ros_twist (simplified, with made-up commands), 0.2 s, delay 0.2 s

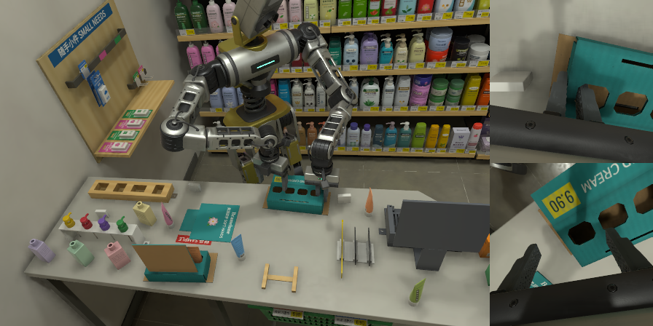R 381 -169 77, 2 -3 -100, 87 49 0, 85. L 504 -48 31, 8 -7 -99, -70 -72 -1, 12. Base. Camera 1183 -550 1027, -69 25 -68, 47 87 -15

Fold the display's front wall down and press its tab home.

right_twist: {linear: {x: 0.042, y: 0.031, z: 0.006}, angular: {x: 0.05, y: 0.01, z: -1.64}}
right_gripper: {position: 0.110}
left_twist: {linear: {x: 0.000, y: 0.000, z: 0.000}, angular: {x: 0.00, y: 0.00, z: 0.00}}
left_gripper: {position: 0.010}
cmd_vel: {linear: {x: 0.000, y: 0.000}, angular: {z: 0.00}}
